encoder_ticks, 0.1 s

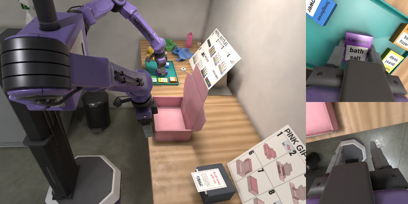R joints 154 42 23 137 85 55 -125, 398 -206 1055, 22 0 -98, 0 -100 0, 60. L joints 113 57 25 87 -68 -43 49, 529 456 877, 20 5 -98, 28 -96 1, 54. Torso joints 845. Base. Camera 341 -711 1632, 10 74 -66, 100 -6 7
3803,2526,2314,3612,3020,2677,621,60,3337,2692,2329,3036,1273,1561,2605,54,845,0,0,2048

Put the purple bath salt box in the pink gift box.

3804,2527,2312,3613,3019,2677,621,60,3435,2718,2309,3096,1289,1500,2620,44,845,0,0,2048
